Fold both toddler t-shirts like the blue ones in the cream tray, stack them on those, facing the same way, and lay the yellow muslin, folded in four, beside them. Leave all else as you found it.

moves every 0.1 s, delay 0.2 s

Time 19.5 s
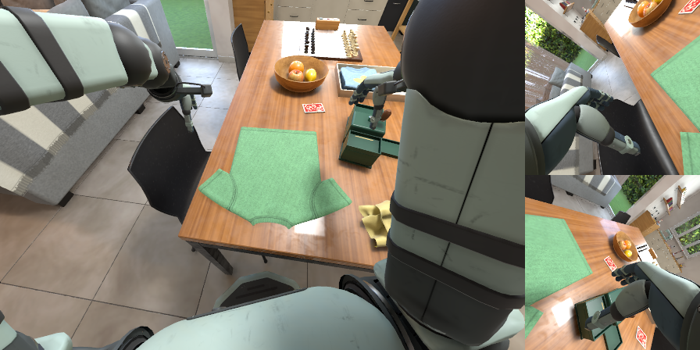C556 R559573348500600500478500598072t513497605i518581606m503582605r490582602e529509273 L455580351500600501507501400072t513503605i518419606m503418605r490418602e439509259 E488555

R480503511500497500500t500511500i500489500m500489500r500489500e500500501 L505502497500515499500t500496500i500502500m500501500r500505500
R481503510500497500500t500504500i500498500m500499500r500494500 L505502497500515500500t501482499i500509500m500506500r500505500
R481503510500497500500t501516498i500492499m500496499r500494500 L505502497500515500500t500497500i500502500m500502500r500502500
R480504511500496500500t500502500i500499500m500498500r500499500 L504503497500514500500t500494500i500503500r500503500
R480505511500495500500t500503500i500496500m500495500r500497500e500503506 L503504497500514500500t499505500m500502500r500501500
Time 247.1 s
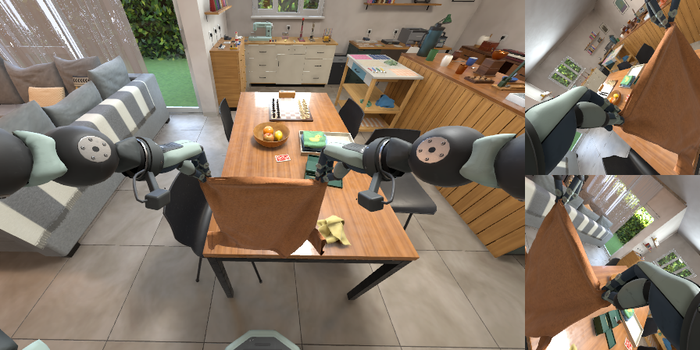C546 R533572319482596519454474585000t512535604i518542605m503541606r489539602e612534252 L469572319518596520456526414000t513464605i519455606m503461605r490462602e391545265 E500545

hold
hold
hold
hold
hold
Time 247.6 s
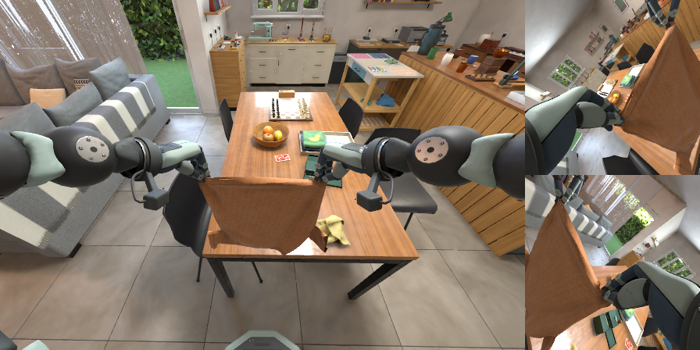C546 R532572319481596519454474585000t512535604i518542605m503541606r489539602e610533252 L468572319518596520456526414000t513464605i519455606m503461605r490462602e388545265 E500545

hold
hold
E500508
E500525
E500540
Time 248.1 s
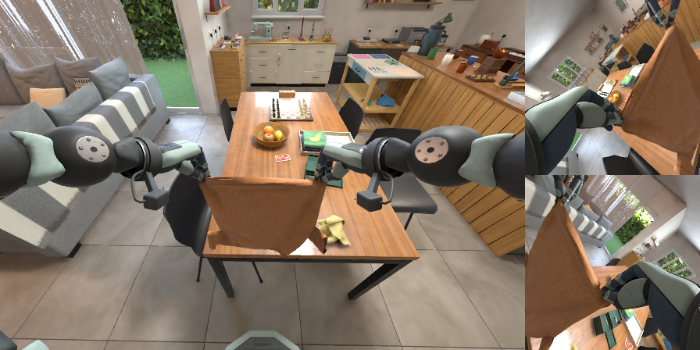C546 R532572319481596519454474585000t512535604i518542605m503541606r489539602e610533252 L468572319518596520456526414000t513464605i519455606m503461605r490462602e389545265 E500545

E500541
hold
hold
hold
hold
